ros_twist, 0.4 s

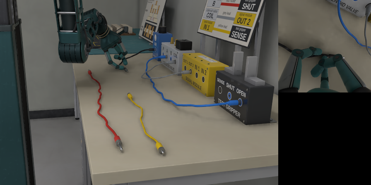R 320 320 843, 52 -18 -84, -28 -96 3, 23, tips 0 -17 145, -19 -11 99, -17 10 152. Base. Camera 65 -1067 1145, 21 93 -29, 98 -22 1

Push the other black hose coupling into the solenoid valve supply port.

twist: {linear: {x: 0.010, y: 0.004, z: 0.000}, angular: {x: 0.00, y: 0.00, z: 0.00}}
gripper: {position: 0.023}
thumb: {thumb_x: 0.000, thumb_y: 0.000, thumb_z: 0.000}
index: {index_x: 0.000, index_y: 0.000, index_z: 0.000}
middle: {middle_x: 0.000, middle_y: 0.000, middle_z: 0.000}
cmd_vel: {linear: {x: 0.000, y: 0.000}, angular: {z: 0.000}}
